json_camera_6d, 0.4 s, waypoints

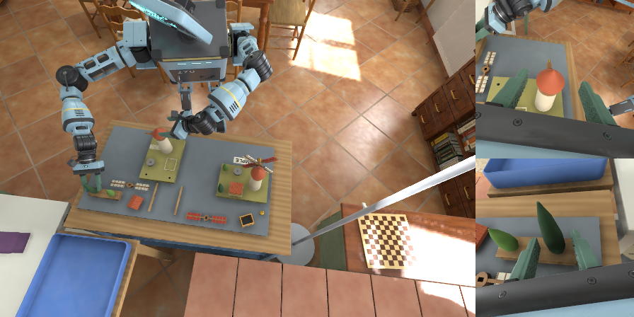R -655 136 1039, 7 99 16, -99 8 -10, 46. L -303 -135 978, -85 -1 52, 29 -85 44, 74. Base. Camera 1862, 4 -45 -89
{"right": {"position": [-0.655, 0.136, 1.039], "rotation": [0.111, 0.149, -0.983, -0.991, 0.085, -0.099], "gripper": 0.046}, "left": {"position": [-0.303, -0.135, 0.978], "rotation": [-0.439, -0.528, -0.727, 0.286, -0.849, 0.444], "gripper": 0.074}, "base": [0.000, 0.000, 0.000]}

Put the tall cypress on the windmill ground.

{"right": {"position": [-0.654, 0.151, 1.043], "rotation": [0.109, 0.148, -0.983, -0.992, 0.083, -0.098], "gripper": 0.045}, "left": {"position": [-0.303, -0.136, 0.978], "rotation": [-0.439, -0.530, -0.725, 0.287, -0.848, 0.446], "gripper": 0.074}, "base": [0.000, 0.000, 0.000]}
